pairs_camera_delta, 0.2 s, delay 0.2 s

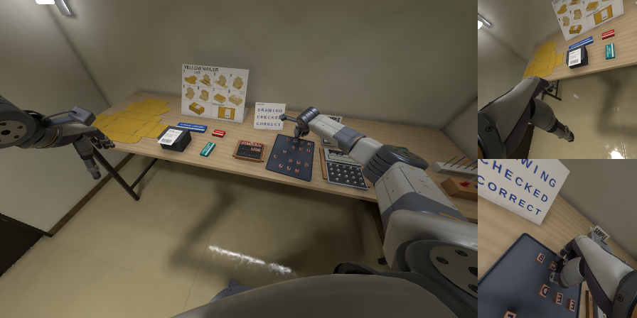R 306 -105 858, 1 69 72, 35 -68 65, 13, tips 15 27 124, 15 66 126, 6 43 74, -10 40 66, -22 39 59. L -374 -2 438, 0 69 73, 26 70 -66, 96, tips 15 12 123, 21 -106 124, 4 -106 125, -13 -107 122, -28 -104 102. Base. Camera 574, 0 -69 -73

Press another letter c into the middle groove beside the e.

R: position x=-1 y=+3 z=+3 rotation rx=+0.1 ry=+0.0 rz=+0.0 grip=-13 thumb thumb_x=+0 thumb_y=+6 thumb_z=+0 index index_x=+1 index_y=-11 index_z=-1 middle middle_x=+0 middle_y=+0 middle_z=+0 ring ring_x=+0 ring_y=+0 ring_z=-1 little little_x=+1 little_y=+0 little_z=+0 | L: position x=+0 y=+0 z=+0
